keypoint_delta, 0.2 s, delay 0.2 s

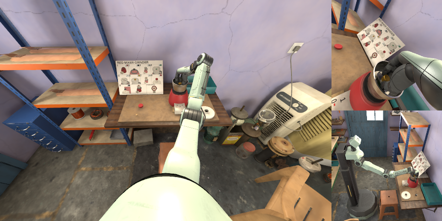R 111 464 735, -8 99 11, -59 -13 80, 18, tips 19 38 149, 31 74 150, 8 76 150, -14 48 79. Base. Head 0 46. Camera 665, 0 72 69, 100 0 0

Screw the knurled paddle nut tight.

R492501498494497512535502495t502508497i499495498m499495497r500500494 B500500500 E499500
